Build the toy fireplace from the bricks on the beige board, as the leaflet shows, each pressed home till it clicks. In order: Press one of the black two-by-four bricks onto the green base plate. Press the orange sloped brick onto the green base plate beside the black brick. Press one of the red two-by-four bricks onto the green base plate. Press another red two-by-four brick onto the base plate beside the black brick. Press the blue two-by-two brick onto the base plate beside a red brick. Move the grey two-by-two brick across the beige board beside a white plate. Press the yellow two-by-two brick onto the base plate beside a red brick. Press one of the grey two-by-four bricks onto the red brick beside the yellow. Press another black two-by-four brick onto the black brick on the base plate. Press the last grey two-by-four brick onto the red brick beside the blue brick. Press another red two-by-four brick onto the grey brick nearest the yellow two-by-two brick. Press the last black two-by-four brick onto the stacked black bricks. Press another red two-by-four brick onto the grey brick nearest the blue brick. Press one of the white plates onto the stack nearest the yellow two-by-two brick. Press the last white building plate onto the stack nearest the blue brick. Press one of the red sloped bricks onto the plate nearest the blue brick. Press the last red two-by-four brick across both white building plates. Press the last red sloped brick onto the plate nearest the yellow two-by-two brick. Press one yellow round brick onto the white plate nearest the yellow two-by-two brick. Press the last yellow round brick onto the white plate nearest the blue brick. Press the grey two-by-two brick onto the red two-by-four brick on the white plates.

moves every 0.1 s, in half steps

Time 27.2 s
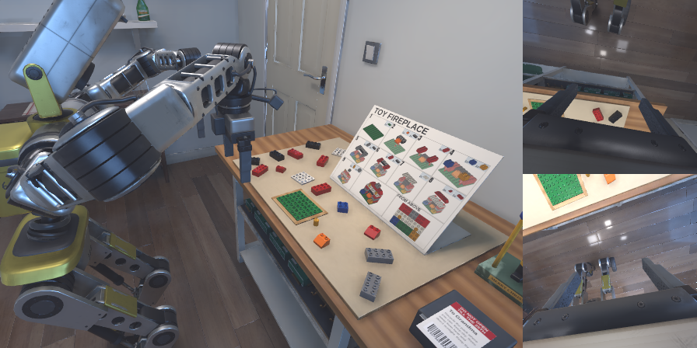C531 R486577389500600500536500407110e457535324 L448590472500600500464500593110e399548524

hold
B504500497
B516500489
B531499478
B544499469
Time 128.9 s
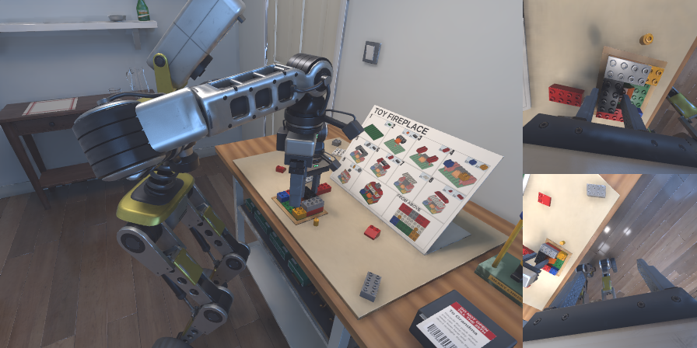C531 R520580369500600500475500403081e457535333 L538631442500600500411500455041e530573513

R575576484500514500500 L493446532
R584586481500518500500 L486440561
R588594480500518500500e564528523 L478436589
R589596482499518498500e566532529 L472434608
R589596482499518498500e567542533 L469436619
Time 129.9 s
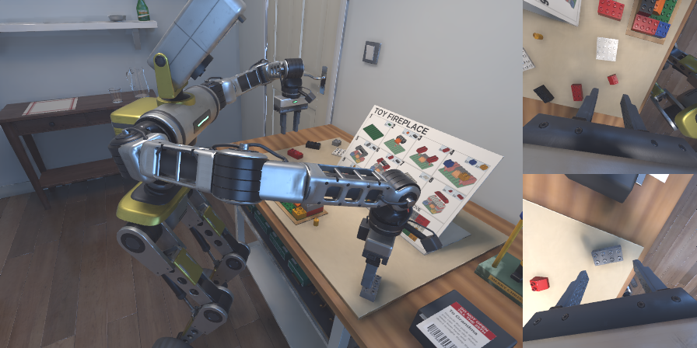C531 R562629360499600500448500415080e491559351 L525599495500600499411500455041e503563559

R523542494 L471454610
R510520499 L475464592
L486480555
L496494520
hold
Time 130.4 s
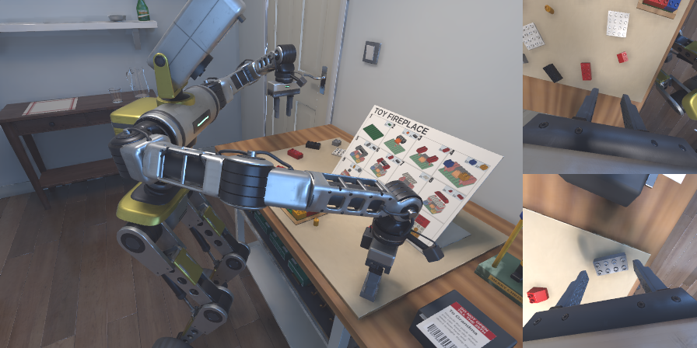C531 R564633360500600500447500415080e494563353 L520592511500600500411500455041e487566569

hold
R497522499
R497544497
R497540499
R500518500
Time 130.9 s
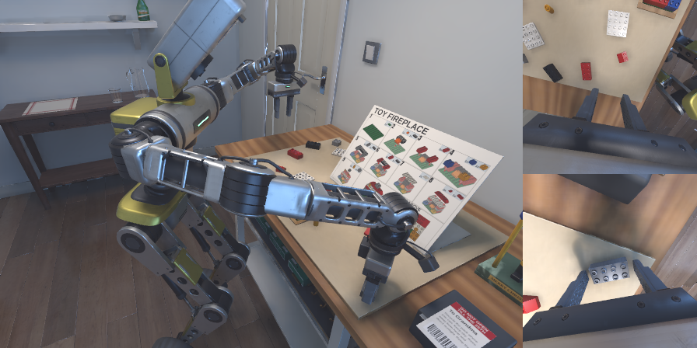C531 R563640359500600500447500415080e494567353 L521592511500600500411500455041e487566569

hold
hold
R500500500499500498470
hold
R499500498500500500500
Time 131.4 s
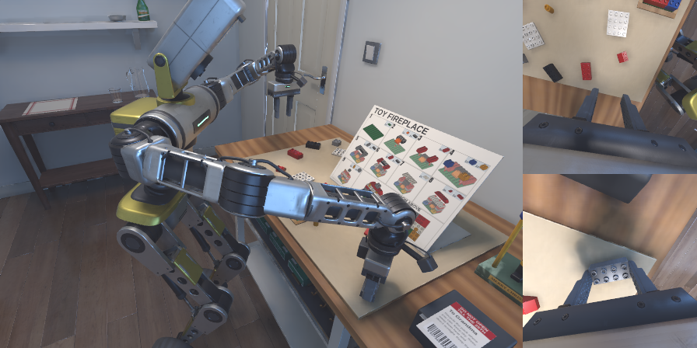C531 R563640359501600500447500415063e494567353 L521592511500600500411500455041e487566569

hold
hold
R501500502
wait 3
R500482500
R497466505e497472499
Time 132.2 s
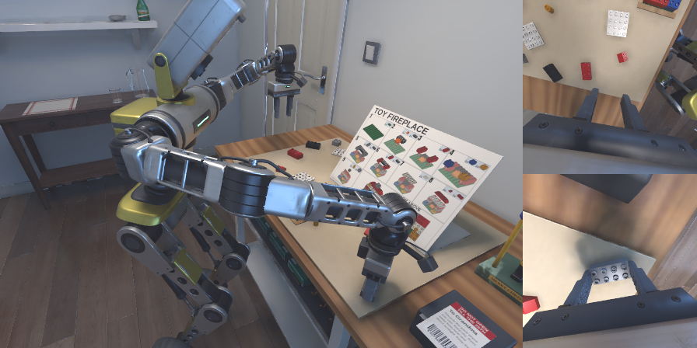C531 R563639359500600500447500415063e494566353 L521593511500600500411500455041e487566569

R487458532500506500500
R477462564500512500500
R465468591500516500500
R458472610503518501500
R454474618503520501500e502460518
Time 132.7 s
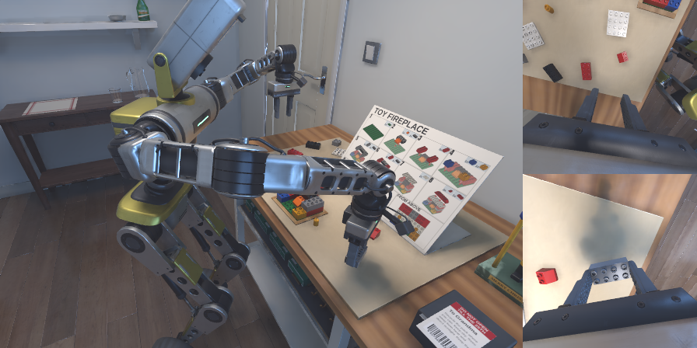C531 R556629378501600500438500422063e491556352 L521593511500600500411500455041e487565569

R455476620501520502500e508460531
R455480620500520500500e512464538
R455482620500520500500e514470544
R455484620501522502500e517472553 L500500500
R455486622503522501500e520478561
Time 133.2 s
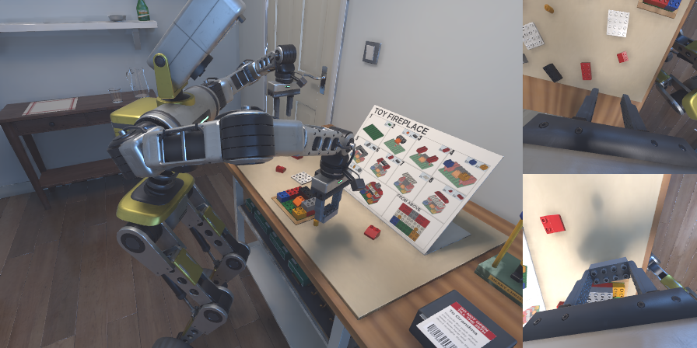C531 R544624410500600500424500435063e495546363 L521592511500600500411500455041e487566569

R455488622502520499500e517478566
R455492620500520500500e516480575
R455496620500520500500e516486581
R457504613500520500500e514494582
R466514591502516499500e511502568
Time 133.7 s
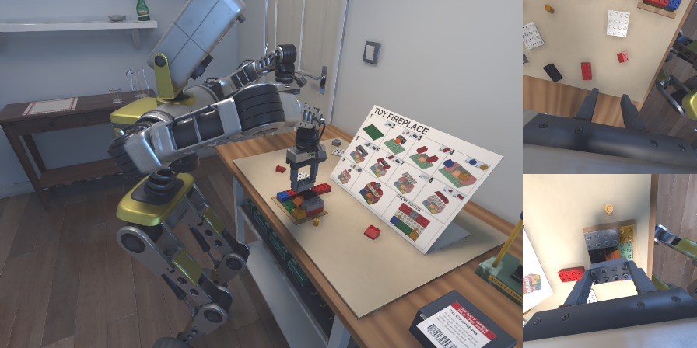C531 R532623442500600499413500450063e499542384 L521592511500600500411500455041e487566569

R478522562502510499500e508508550
R489520531
R497512509500502500500
R500506500
hold
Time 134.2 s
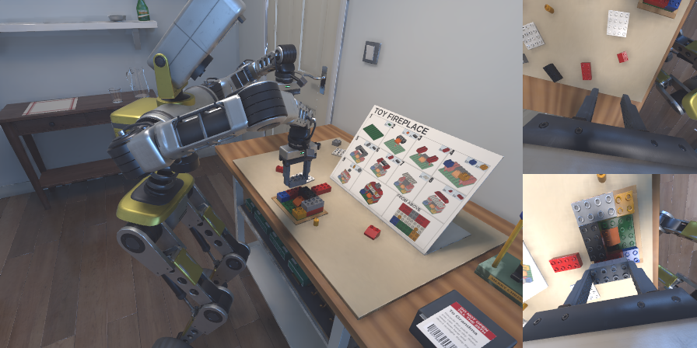C531 R529627451500600500411500455063e500543391 L521592511500600500411500455041e487566569

hold
hold
R499500504
R500504506500502500500
R500516506
R501528502
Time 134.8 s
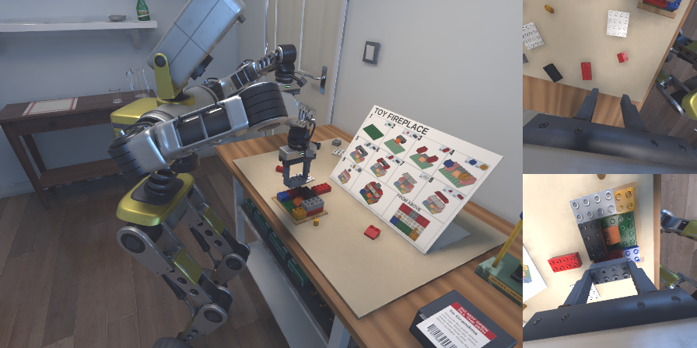C531 R529628452500600500410500455063e500544392 L521592511500600500411500455041e487566569

R503528497
R506522494
R498514494
R491506497
R498504501
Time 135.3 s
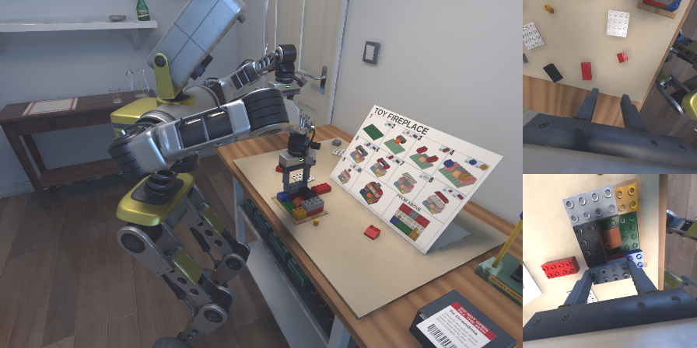C531 R529633451501600500410501456063e501547392 L521592511500600500411500455041e487566569

R509506503
R508514504
R498520501
R496522499
R496522499501500502500
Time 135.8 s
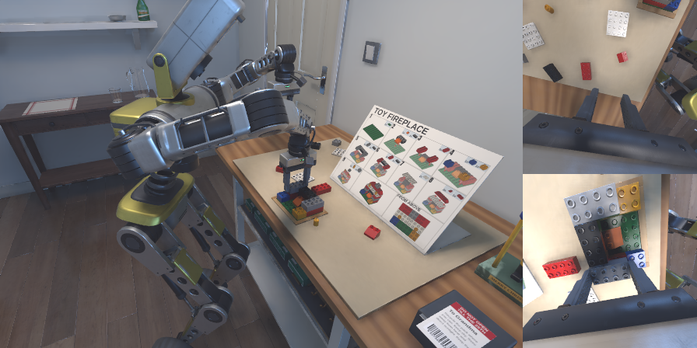C531 R530633451501600500410501456063e502547392 L520592511500600500411500455041e487566569

hold
hold
R496510501
R497502503501498502500
R492502501
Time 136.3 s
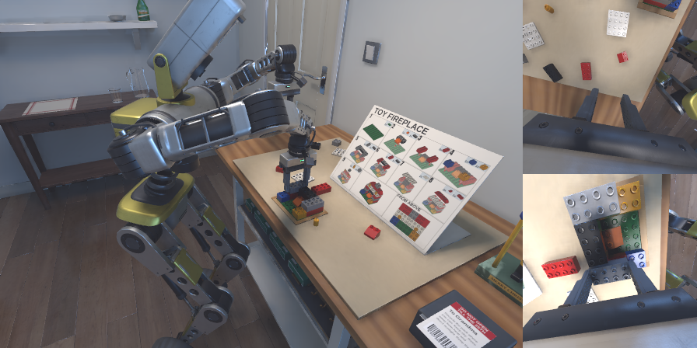C531 R529633451501600500411501455063e502548392 L521593511500600500411500455041e487566569

R489504497
R497504499
R507504502
R502504499
R492504494e498492501
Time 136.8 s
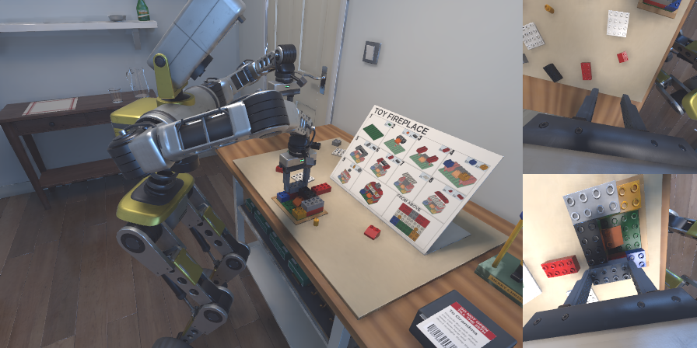C531 R529633451501600501411501455063e502548392 L521592511500600500411500455041e487566569

R497504497
R506504500
R504504499
R494504494
R498504494
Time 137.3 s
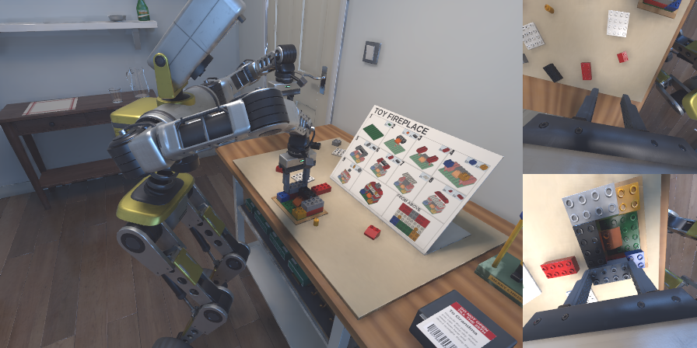C531 R529633451501600501411501455063e501547391 L521592511500600500411500455041e487566569

R507504502
R501504504
R493504504
R492510502
R497518503
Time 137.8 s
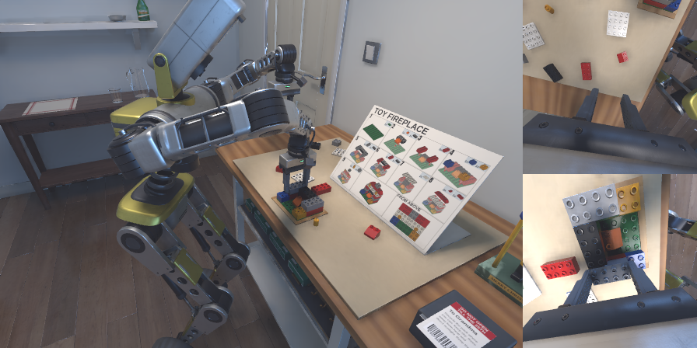C531 R529633451501600500411501455063e502547392 L520592511500600500411500455041e487566569

R499520503
hold
hold
R498506501
R498502501500500500510
R498500501
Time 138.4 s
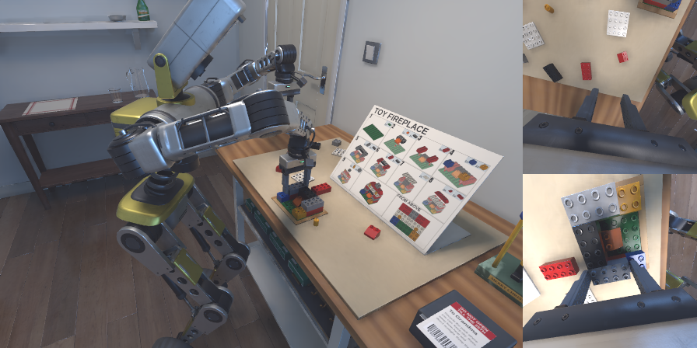C531 R529634451501600500411500455073e502548392 L521593511500600500411500455041e487566569

hold
hold
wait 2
R500480500 L517516474500500500539
R498462494 L535532445
R489458468 L549548419e574488455
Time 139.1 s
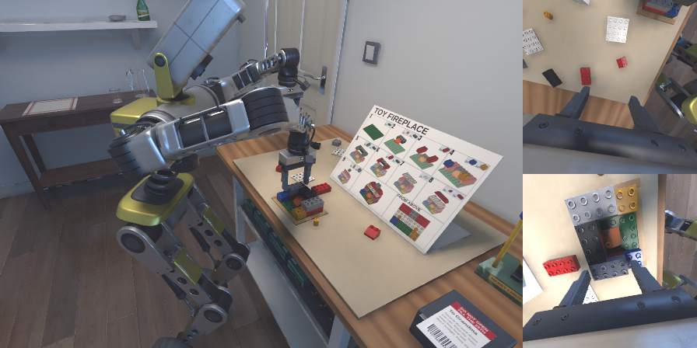C531 R529630451501600500411501455073e501546391 L524596506500600500411500455080e493565566

R477464436e478460438 L556558408
R464466409e466454414 L559564403499502498500
R457468392e457458398 L559568403
R452472383e446466391 L559570403
R449474382e436474393 L559570403
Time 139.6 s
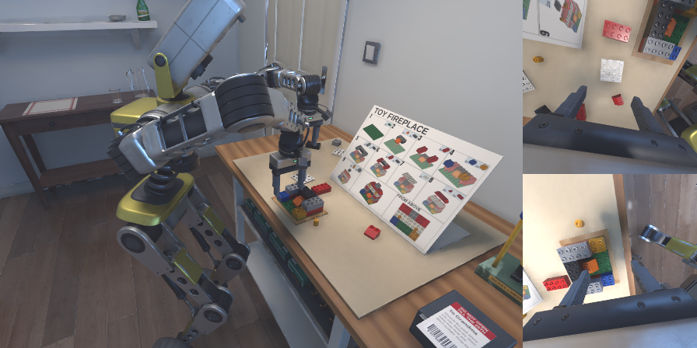C531 R519621426501600501411501455073e491535367 L540613480499600500410500456080e515565547

R448474384499500503500e426480396 L558572406
R446472385e416488397 L555574411499502498500
R444472386e405498401 L544568429
R444472386e393510404 L530558450
R443470388e386536402 L517536474
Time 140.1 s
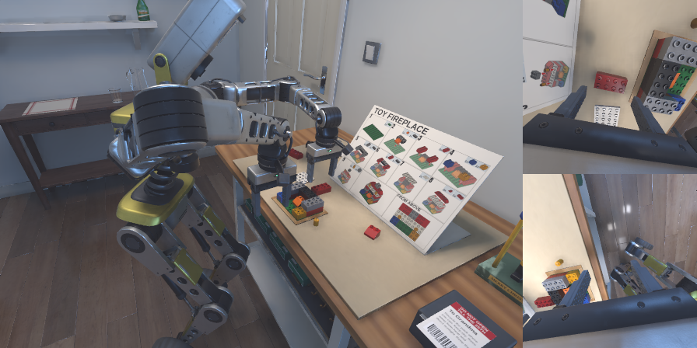C531 R505613396501600501411501455073e467533340 L552631460499600501410500457080e526572527

R441468391e379560405 L508518491
R439466391e375578419 L502506499
R438462392
R438456394
R443450401
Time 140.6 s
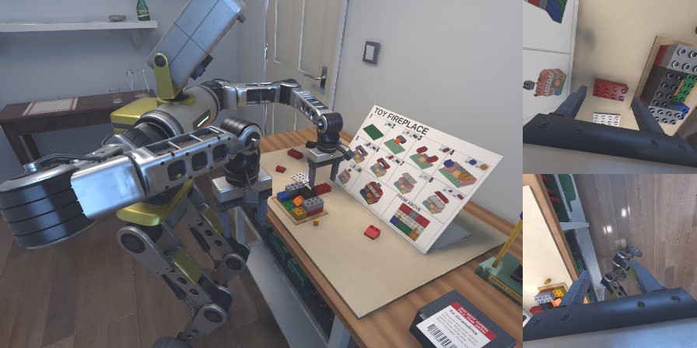C531 R489603367501600501411501455073e433553321 L553633459500600500410500457080e527574526

R462442422499500503500
R483440449
R496460474
hold
R499498498
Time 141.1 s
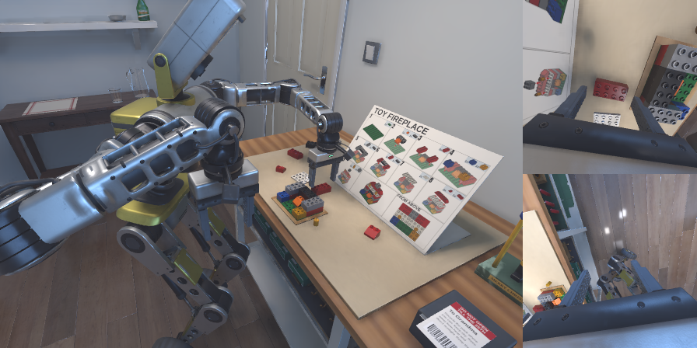C531 R484592355500600501411501455073e425559319 L553633459500600500410500456080e527574526

hold
L500504500
L498524501
L497542499
L499536498
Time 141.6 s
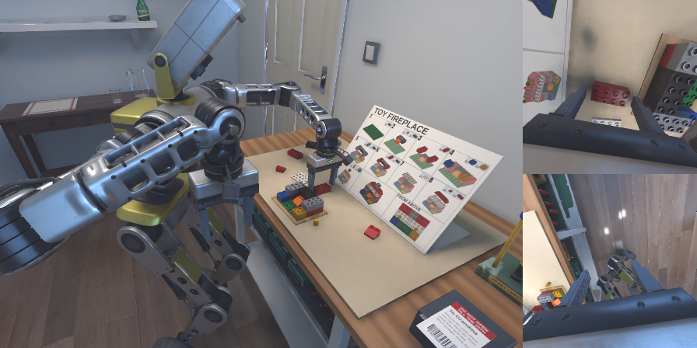C531 R484592355500600500411500455073e425559319 L553639459500600500410500456080e527576526

L500518500
L500506500
hold
hold
L500500500498502501470
hold
